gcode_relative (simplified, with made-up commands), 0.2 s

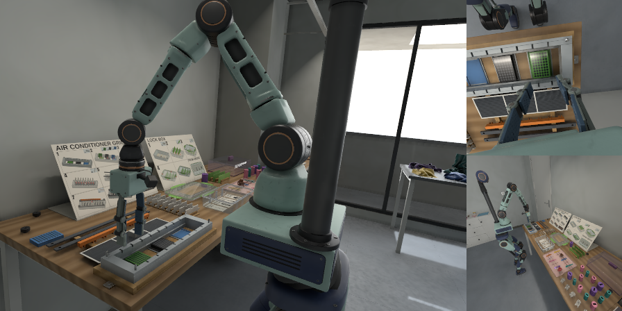R 399 133 854, 1 0 -100, -15 99 0, 57. Base. Camera -138 610 1211, 44 -88 -17, -88 -46 8

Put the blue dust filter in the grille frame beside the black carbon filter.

G91 G1 X46.6 Y9.7 Z1.6 A-0.1 B0.1 C11.2 S56.9
